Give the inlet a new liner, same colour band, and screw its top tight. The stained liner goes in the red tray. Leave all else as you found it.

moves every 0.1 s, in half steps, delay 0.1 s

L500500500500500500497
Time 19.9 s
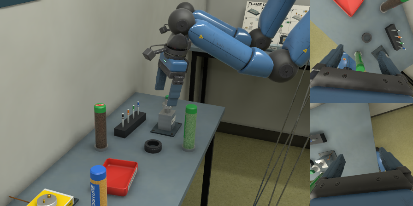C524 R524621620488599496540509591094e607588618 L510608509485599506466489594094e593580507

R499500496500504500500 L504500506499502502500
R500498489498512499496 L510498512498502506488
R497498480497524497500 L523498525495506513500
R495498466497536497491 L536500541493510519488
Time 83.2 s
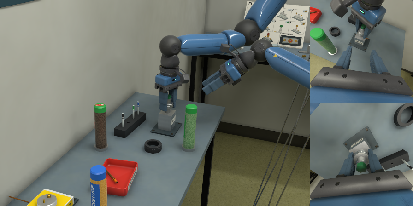C524 R515640559500600500417500444037e588575593 L547619556424564508511500599050e651593500

R502500501500608500500
R502500501500608500500
R502500501500610500500
R502500501500608500500
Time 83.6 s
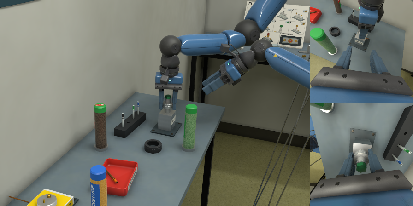C524 R515640559500600500403500524037e588575593 L547619556424564508511500599050e651593500

R502500501500600500500
R502500501500562500500
R502500501500522500500
hold
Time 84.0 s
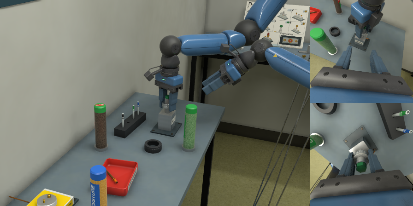C524 R515640559500600500433500574037e588575593 L547619556424564508511500599050e651593500

hold
R502500501500498500511
hold
hold
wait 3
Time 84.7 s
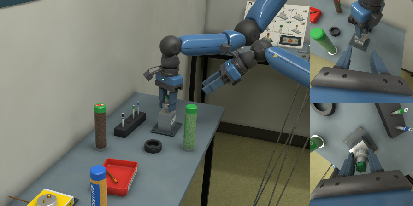C524 R515640559500600500433500574040e588575593 L547619556424564508511500599050e651593500

hold
hold
R500498500500492500500
R500498500500454500500
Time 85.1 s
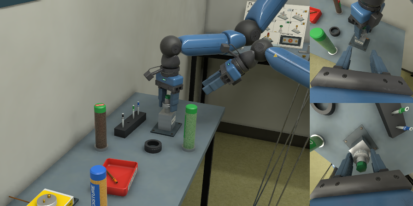C524 R515640560500600500431500572048e588576593 L547619556424564508511500599050e651593500

R500500500500412500500
R500500500500396500500
R500498500500392500500
R500498500500392500500
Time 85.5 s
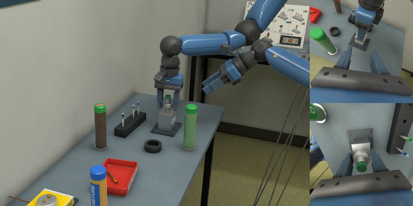C524 R515640560500600500400500507048e588576593 L547619556424564508511500599050e651593500

R500500500500392500500
R500500500500392500500
R500500500500390500500
R500500500500390500500
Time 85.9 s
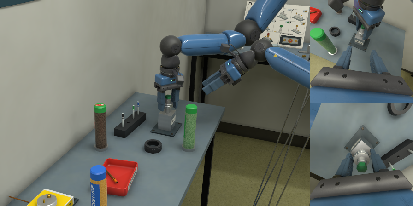C524 R515640560500600500421500438048e588576593 L547619556424564508511500599050e651593500

R500500500500392500500
R500498500500392500500
R500498500500392500500
R500500500500392500500
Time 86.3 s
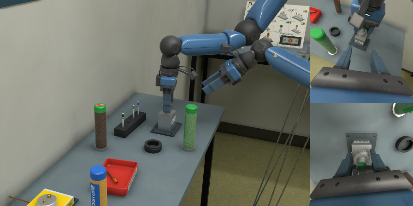C524 R515640560500600500504500400048e588575593 L547619556424564508511500599050e651593500

R500500500500392500500
R500498500500392500500
R500498500500392500500
R500500500500392500500
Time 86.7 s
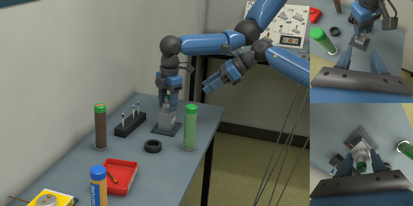C524 R515640560500600500570500428048e588575593 L547619556424564508511500599050e651593500

R502500501500392500500
R502500501500392500500
R500500500500390500500
R500500500500392500500
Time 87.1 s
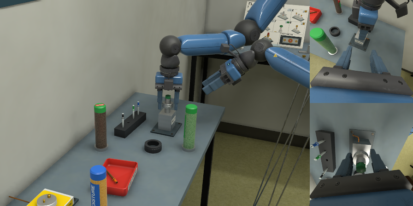C524 R515640560500600500600500504048e588575593 L547619556424564508511500599050e651593500

R500498500500392500500
R500500500499390502500
R500500500499398502500
R502500501500438500500
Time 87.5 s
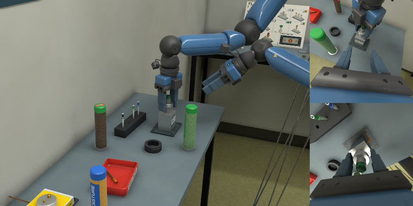C524 R515640560500600500557500582048e588575593 L547619556424564508511500599050e651593500

hold
R500498500500498500500
R500498500500500500460
R500500500500500500460
R500500500500500500460
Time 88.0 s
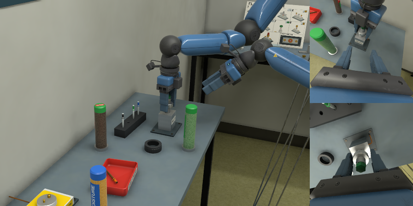C524 R515640560500600500550500587048e588575593 L547619556424564508511500599050e651593500

hold
hold
R500500500500500500461
R502500501500508500500
